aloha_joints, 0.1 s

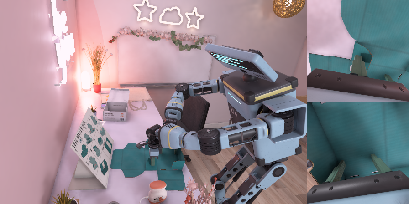R joints 99 16 -106 85 78 -69 -16, 483 -52 15, 0 0 -100, 100 -3 0, 79. L joints 97 9 -94 55 81 -76 46, 595 80 40, 0 0 -100, -2 -100 0, 0. Torso joints 442. Base. Camera 706 1017 839, -9 -91 -40, -100 8 5
[1.688, 0.164, -1.634, 0.958, 1.408, -1.333, 0.805, 0.00, 1.730, 0.282, -1.846, 1.478, 1.366, -1.213, -0.278, 0.72, 0.442, 0.000, 0.000, 0.000]

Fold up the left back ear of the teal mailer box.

[1.661, 0.141, -1.636, 0.911, 1.394, -1.309, 0.786, 0.00, 1.717, 0.279, -1.858, 1.474, 1.344, -1.196, -0.269, 0.72, 0.442, 0.000, 0.000, 0.000]
